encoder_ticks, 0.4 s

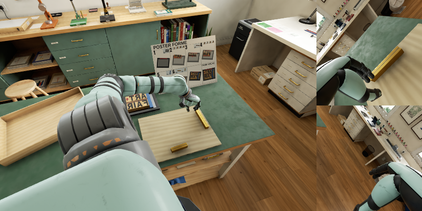R joints 25 33 -10 133 81 -141 90, 414 -224 1061, 0 0 -100, 100 0 0, 81, tips 13 -10 103, 18 89 104, 3 90 105. L joints 11 67 -25 86 82 -46 7, 442 459 867, -5 1 -100, -97 23 5, 25, tips 13 -21 105, 18 -58 105, 3 -58 105. Torso joints 344. Base. Head 61 46. Camera 50 72 1474, 30 61 -73, 88 -48 -3
2331,2421,1939,3562,2971,446,3069,81,13,-10,103,18,89,104,3,90,105,2172,2805,1766,3029,2984,1523,2124,25,13,-21,105,18,-58,105,3,-58,105,344,0,0,2048,2746,2573

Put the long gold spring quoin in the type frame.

2330,2421,1939,3564,2972,446,3070,81,13,-10,103,18,89,104,3,90,105,2234,2736,1738,3043,2867,1502,2235,25,13,-21,105,18,-58,105,3,-59,105,344,0,0,2048,2745,2573
